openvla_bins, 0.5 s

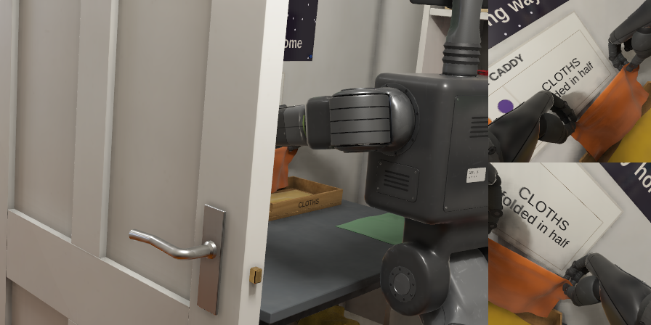R 134 -45 2228, -43 74 52, -56 -67 48, 0, tips 17 44 122, 24 60 124, 5 54 125, -10 43 56, -22 42 51. L 0 -28 2086, -30 73 62, 35 69 -64, 0, tips 15 -44 123, 23 -55 125, 5 -53 124, -10 -43 56, -22 -42 51. Base. Camera 537, 8 -98 -20

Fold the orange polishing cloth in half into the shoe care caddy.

136 147 123 128 128 128 0 128 128 128 128 128 128 128 128 128 128 128 128 128 128 128 137 147 123 128 128 128 0 128 128 128 128 128 128 128 128 128 128 128 128 128 128 128 128 128 128
